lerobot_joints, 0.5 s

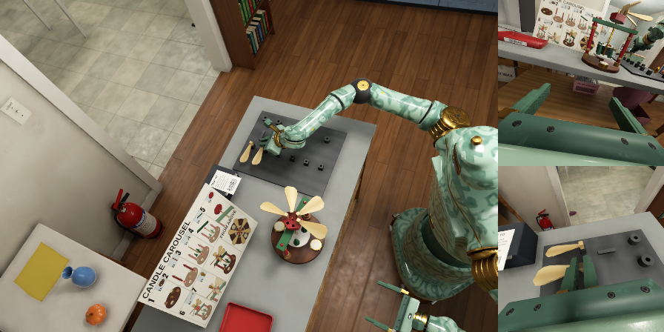R joints 120 34 -106 72 -147 81 48, 775 -318 98, 66 -36 -66, -43 -90 7, 10. L joints -52 62 35 144 -49 -7 -69, 432 288 17, 87 -47 -17, -47 -88 3, 110. Torso joints 180. Base. Camera 598 398 1263, 18 -46 -87, -98 1 -20
{"right_j1.pos": 119.7, "right_j2.pos": 33.8, "right_j3.pos": -105.7, "right_j4.pos": 72.4, "right_j5.pos": -147.4, "right_j6.pos": 81.5, "right_j7.pos": 48.0, "right_grip.pos": 9, "left_j1.pos": -51.7, "left_j2.pos": 62.2, "left_j3.pos": 35.0, "left_j4.pos": 143.8, "left_j5.pos": -49.5, "left_j6.pos": -7.1, "left_j7.pos": -69.0, "left_grip.pos": 100, "t1.pos": 179.7, "forward.pos": 0.0, "left.pos": 0.0, "turn_left.pos": 0.0}

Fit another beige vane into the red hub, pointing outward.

{"right_j1.pos": 127.7, "right_j2.pos": 28.3, "right_j3.pos": -103.5, "right_j4.pos": 76.2, "right_j5.pos": -143.7, "right_j6.pos": 89.6, "right_j7.pos": 43.6, "right_grip.pos": 0, "left_j1.pos": -51.7, "left_j2.pos": 62.2, "left_j3.pos": 34.9, "left_j4.pos": 143.8, "left_j5.pos": -49.5, "left_j6.pos": -7.1, "left_j7.pos": -69.0, "left_grip.pos": 100, "t1.pos": 179.7, "forward.pos": 0.0, "left.pos": -0.1, "turn_left.pos": 0.0}
